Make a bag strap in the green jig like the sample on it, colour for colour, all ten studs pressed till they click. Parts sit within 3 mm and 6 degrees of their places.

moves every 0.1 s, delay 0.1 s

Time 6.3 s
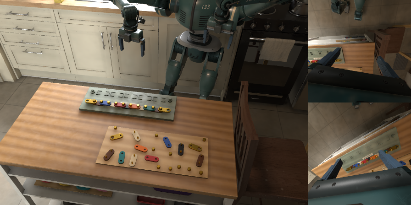C545 R477698538500600500590500456110e457654611 L581682532500600499589500455110e654627550

hold
B501500496
B505501487
B510502474
B515502461
B519503449
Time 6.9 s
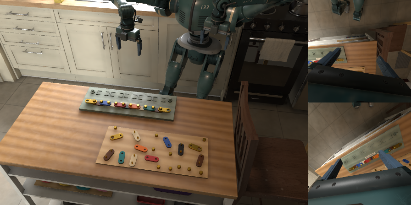C545 R469698542500600500586500450110e455654616 L573682528500600499586500449110e647627541

B523503439
B526504431
B528503426
B528503424
B529503422
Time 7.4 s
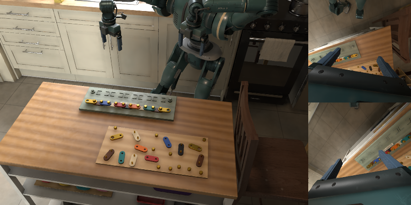C545 R444698559500600500571500430110e448654634 L541682520500600499571500429110e615627514

B528504424
B527504429
B524503435
B521503444
B517502454
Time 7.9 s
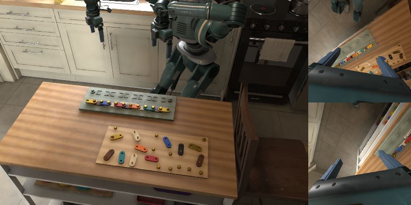C545 R425698580500600500553500415110e447654651 L510683520500600499553500415110e585627498

B513502466
B508501479
hold
hold
B500500500
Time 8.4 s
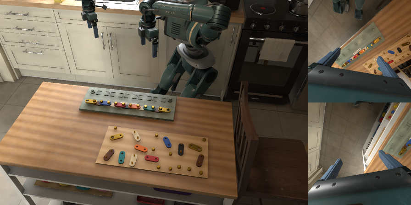C545 R419698589500600500545500411110e447654659 L499682522499600499545500411110e568627492

hold
L497501497500499501500
L494501493499498503500
L492501487498496506500
L489502482498495508500e508501499
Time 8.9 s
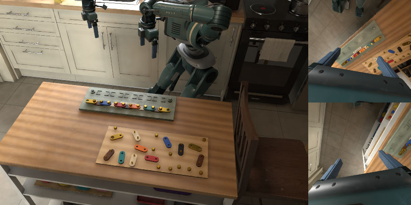C545 R419698589499600500545500411110e447654659 L496683519495600498547501412110e568628492

L485502477497494510500e510501499
L483501471496493512500e511503498
L481501465495493515500e514505496
L480500460495493517500e516506496
L481499455494492518500e517507495
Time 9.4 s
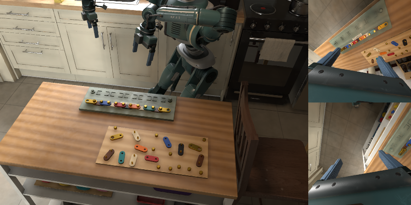C545 R419698589499600500545500411110e447654659 L487683503472596490557508418110e575629490

L482497450493492519500e518508495
L483495446492492520500e519509495
L486495444491493521500e520512495
L489494443489495522500e521514495
L492494444489497521500e522515495
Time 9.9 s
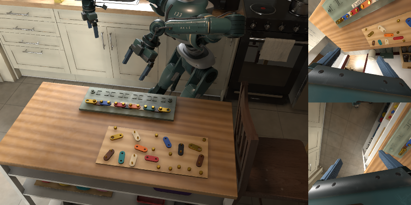C545 R419699589500600500545500411110e447654659 L479681478445580474562518424110e582634488

L496494447489499521500e521517494
L499497452488502520500e522519494
L502501459488505519500e521522494
L503505468488507518500e520524495
L504508478488511516500e518525495
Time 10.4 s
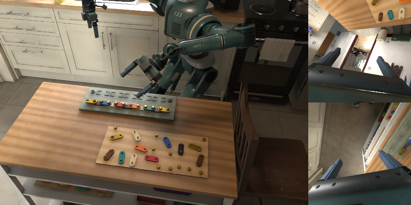C545 R419698589500600500545500411110e447654659 L478680451418545464549523416110e595646484

L505510487486514514500e517527495
L506509495484517512500e516529495
L507508501481519510500e513528496
L508505503477520508500e512523498
L510506505473521504500e509522498
